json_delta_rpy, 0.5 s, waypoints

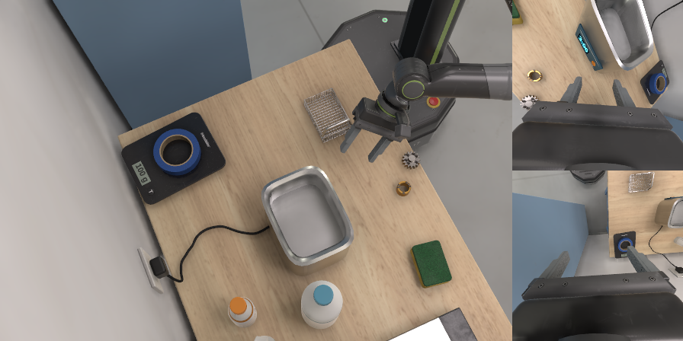R 611 73 523, 0 0 -100, 0 100 0, 110. L 447 494 166, 57 19 -80, 74 -54 39, 58. Camera 776 900 1480, -8 -33 -94, -92 40 -6

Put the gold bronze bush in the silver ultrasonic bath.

{"right": {"position": {"x": 0.4, "y": -0.7, "z": -0.5}, "rotation": {"roll": 0.1, "pitch": -0.1, "yaw": 0.0}}, "left": {"position": {"x": -102.2, "y": 80.4, "z": -113.4}, "rotation": {"roll": 16.8, "pitch": 16.6, "yaw": -22.6}}}
